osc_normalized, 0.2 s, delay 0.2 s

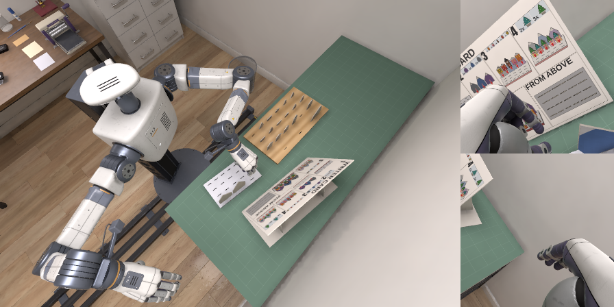R 402 -479 1164, 0 0 -100, 100 0 0, 96, tips 15 -12 123, 21 106 124, 4 106 125, -13 107 122, -28 104 102. L 527 -52 956, 13 -6 -99, -90 41 -14, 3, tips 15 -33 124, 16 -60 125, 7 -43 73, -10 -40 66, -22 -38 59. Base. Camera 629 -346 1877, -19 35 -92, 94 32 -8

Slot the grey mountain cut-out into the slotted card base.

[0.000, 0.000, 0.000, 0.000, 0.000, 0.000, -1.00, 0.000, 0.000, 0.000, 0.000, 0.000, 0.000, 0.000, 0.000, 0.000, 0.000, 0.000, 0.000, 0.000, 0.000, 0.000, 0.140, 0.258, 0.000, 0.003, 0.007, 0.010, 0.92, 0.000, 0.000, 0.000, 0.000, 0.000, 0.000, 0.000, 0.000, 0.000, 0.000, 0.000, 0.000, 0.000, 0.000, 0.000, 0.000, 0.000, 0.000]
